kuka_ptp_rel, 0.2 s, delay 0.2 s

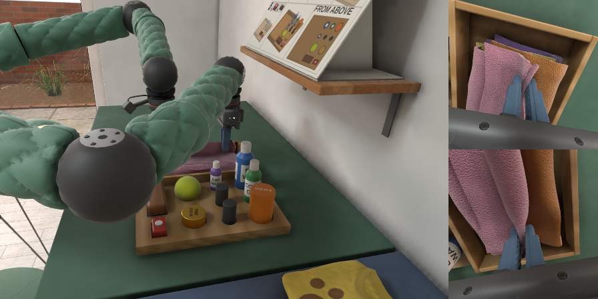R joints 89 36 -86 98 -91 93 -118, 809 -111 75, 0 1 -100, 1 100 1, 8. L joints 104 19 -102 110 99 -78 89, 635 -110 76, 0 0 -100, 1 100 0, 7. Torso joints 516. Base. Camera 587 -893 460, 24 86 -44, 97 -25 4

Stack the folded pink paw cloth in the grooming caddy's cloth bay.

R: PTP_REL {A1 0.10, A2 -0.86, A3 0.10, A4 -0.33, A5 0.12, A6 0.19, A7 0.73}
R: GRIP(43.7)
L: PTP_REL {A1 0.06, A2 1.03, A3 0.03, A4 0.65, A5 0.01, A6 -0.18, A7 -0.56}
L: GRIP(44.5)
